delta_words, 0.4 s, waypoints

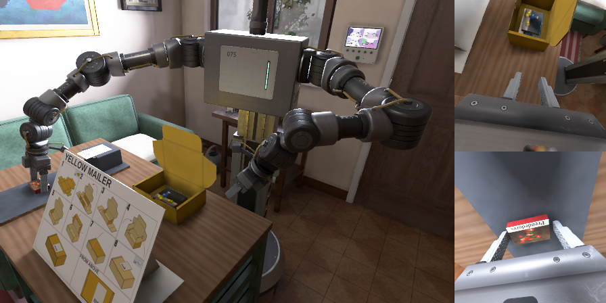R -688 599 847, -13 98 -16, 77 0 -64, 90. L 40 470 663, -48 81 33, 57 0 82, 36. Base. Camera 629, 2 46 89, 100 -4 0

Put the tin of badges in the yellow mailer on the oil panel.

R right 0 tipaway 0 close 7 L right 0 B500500500
